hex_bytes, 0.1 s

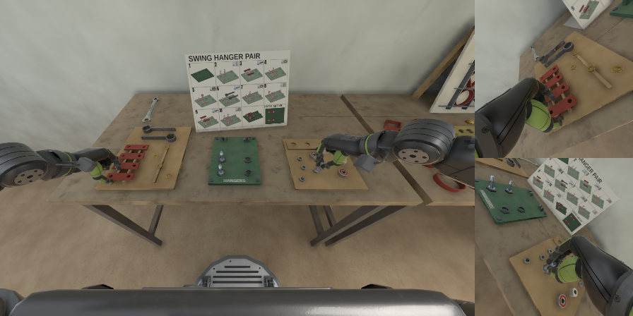R 265 387 304, -2 100 7, -47 -7 88, 0, tips 16 38 124, 24 53 125, 6 54 125, -10 41 60, -22 41 54. L -400 424 291, -1 100 3, 0 3 -100, 21, tips 15 -21 124, 15 -72 126, 6 -43 75, -10 -40 66, -22 -39 60. Base. Head 0 50. Camera 462, 0 76 64, 100 0 0

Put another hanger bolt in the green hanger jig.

8C48E47F980380578FFFF8008008008008008008008008008008008008008008007FE7FA803800800800C7A800800800800800800800800800800800800800800800800800800800800
